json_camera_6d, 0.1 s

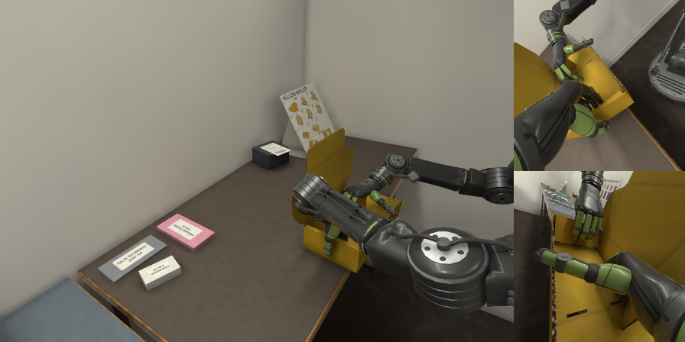R 303 151 943, -22 97 10, -92 -18 -36, 44, tips 118 14 62, 21 66 126, 4 81 125, -12 81 121, -33 58 108. L 203 196 797, 0 91 42, -70 30 -65, 35, tips 15 -23 125, 21 -73 126, 4 -72 126, -12 -71 121, -27 -74 109. Base. Camera 1396, -4 -88 -46
{"right": {"position": [0.303, 0.151, 0.943], "rotation": [0.331, 0.170, -0.928, -0.916, -0.176, -0.359], "gripper": 0.044, "thumb": [0.118, 0.014, 0.062], "index": [0.021, 0.066, 0.126], "middle": [0.004, 0.081, 0.125], "ring": [-0.012, 0.081, 0.121], "little": [-0.033, 0.058, 0.108]}, "left": {"position": [0.203, 0.196, 0.797], "rotation": [0.710, 0.292, -0.640, -0.704, 0.296, -0.646], "gripper": 0.035, "thumb": [0.015, -0.023, 0.125], "index": [0.021, -0.073, 0.126], "middle": [0.004, -0.072, 0.126], "ring": [-0.012, -0.071, 0.121], "little": [-0.027, -0.074, 0.109]}, "base": [0.000, 0.000, 0.000]}

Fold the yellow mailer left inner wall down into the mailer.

{"right": {"position": [0.304, 0.161, 0.948], "rotation": [0.333, 0.188, -0.924, -0.911, -0.189, -0.366], "gripper": 0.046, "thumb": [0.110, 0.012, 0.079], "index": [0.021, 0.066, 0.125], "middle": [0.004, 0.081, 0.125], "ring": [-0.012, 0.081, 0.121], "little": [-0.034, 0.058, 0.108]}, "left": {"position": [0.203, 0.197, 0.797], "rotation": [0.706, 0.351, -0.615, -0.707, 0.307, -0.637], "gripper": 0.026, "thumb": [0.015, -0.029, 0.125], "index": [0.021, -0.070, 0.126], "middle": [0.004, -0.068, 0.126], "ring": [-0.012, -0.067, 0.121], "little": [-0.027, -0.069, 0.109]}, "base": [0.000, 0.000, 0.000]}
